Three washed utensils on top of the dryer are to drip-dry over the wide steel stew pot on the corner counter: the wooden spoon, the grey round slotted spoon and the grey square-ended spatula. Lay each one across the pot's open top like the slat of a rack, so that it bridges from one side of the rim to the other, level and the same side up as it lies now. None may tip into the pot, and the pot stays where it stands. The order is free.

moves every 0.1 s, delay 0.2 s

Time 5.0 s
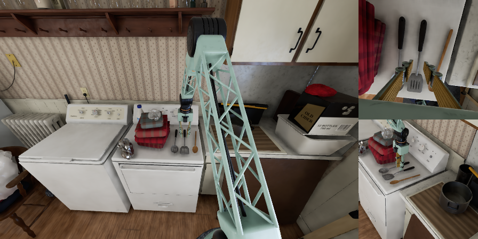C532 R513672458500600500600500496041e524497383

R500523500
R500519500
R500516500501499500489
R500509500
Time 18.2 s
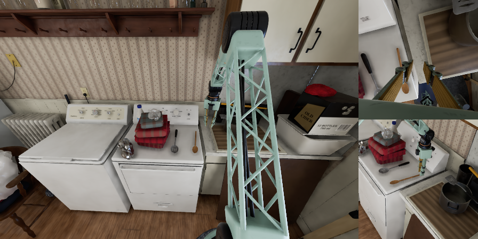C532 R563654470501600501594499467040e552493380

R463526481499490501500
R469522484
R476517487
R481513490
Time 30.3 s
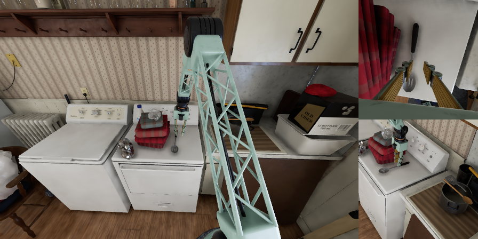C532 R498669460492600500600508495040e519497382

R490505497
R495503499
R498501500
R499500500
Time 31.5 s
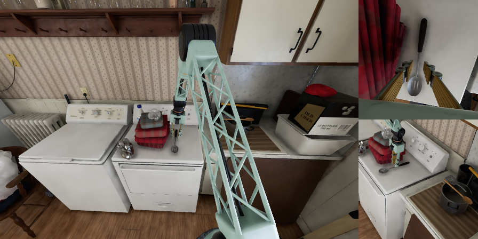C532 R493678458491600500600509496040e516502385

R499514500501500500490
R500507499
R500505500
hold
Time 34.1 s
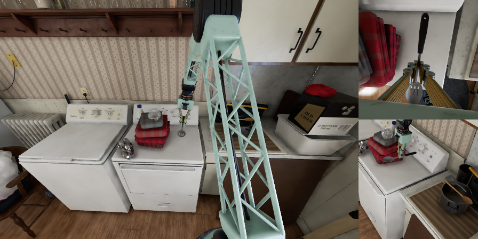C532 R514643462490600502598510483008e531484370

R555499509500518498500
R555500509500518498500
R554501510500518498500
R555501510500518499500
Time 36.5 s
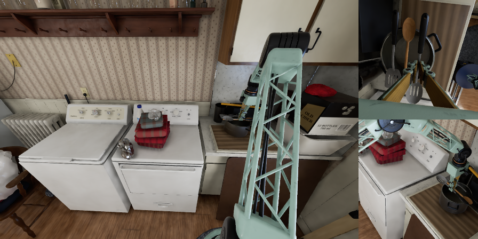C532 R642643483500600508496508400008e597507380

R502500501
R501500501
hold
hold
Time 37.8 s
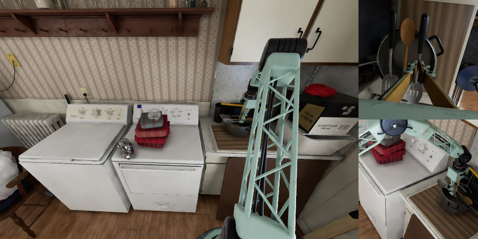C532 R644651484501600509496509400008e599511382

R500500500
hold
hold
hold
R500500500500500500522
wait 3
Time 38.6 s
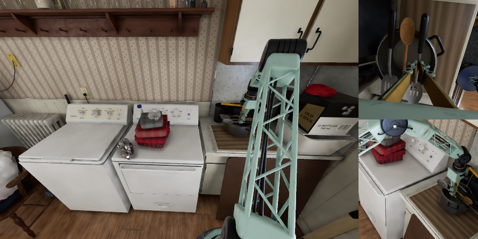C532 R644651484500600509496509400008e599511382

hold
hold
R500496500
R500488500
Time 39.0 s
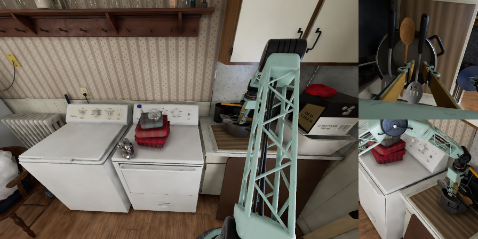C532 R644651484500600509496509400030e599511382

R500479497
R499473492499500500500
R497473479498500500500
R494477464497500500500
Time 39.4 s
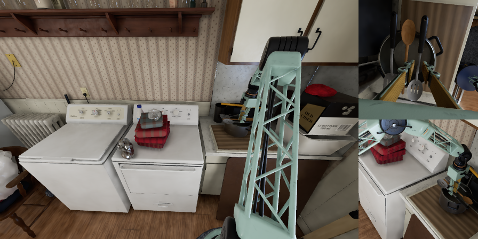C532 R644645483500600509496509400030e597507379

R492483452497500501530
R492486449497500501500
R492488447496500501500
R492487447495500501500
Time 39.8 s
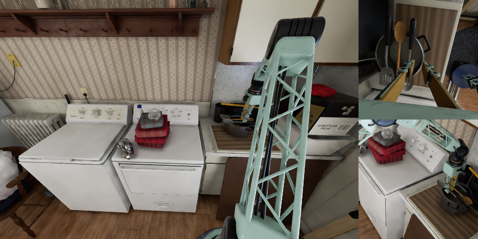C532 R641636467501600507496507400030e594492367

R493489453495500501500
R494491462495500501500
R496493471495500501500
R497496479
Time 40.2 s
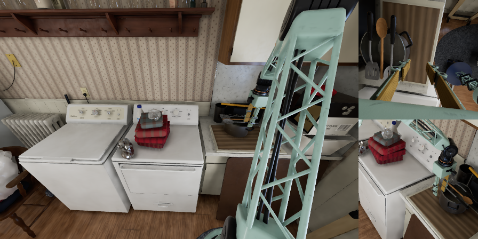C532 R638631446501600505496505400060e590481354

R498498486
R499498492
R500500496
hold
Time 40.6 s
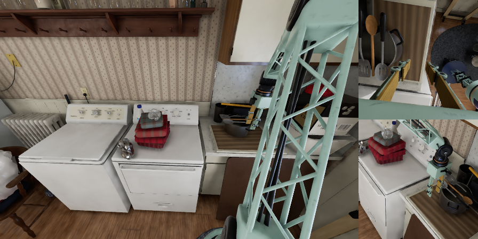C532 R637629438500600502496502400060e590478350

hold
R500500500499500500500
hold
hold
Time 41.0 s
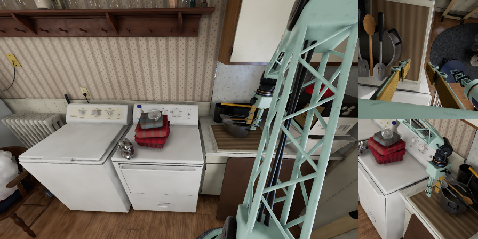C532 R637629437500600501496501400060e590478351

hold
hold
hold
hold
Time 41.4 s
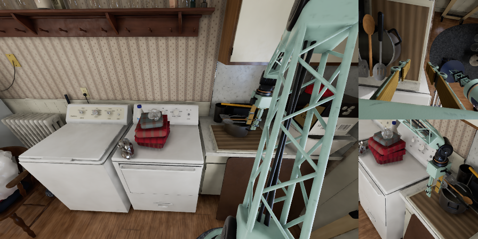C532 R637629437500600500496500400060e590478351

hold
hold
hold
hold
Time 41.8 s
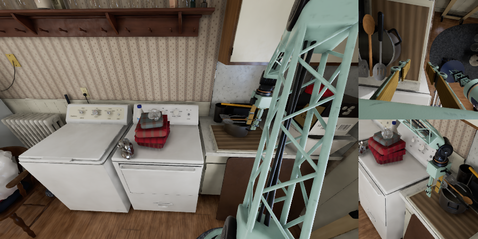C532 R637629437500600500496500400060e590478351

hold
hold
hold
hold
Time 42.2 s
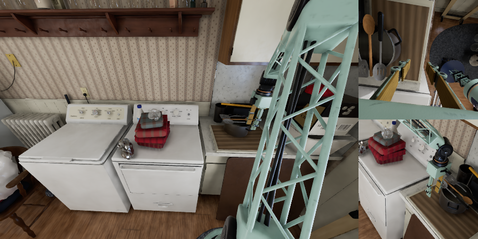C532 R637629437500600500496500400060e590478351

done
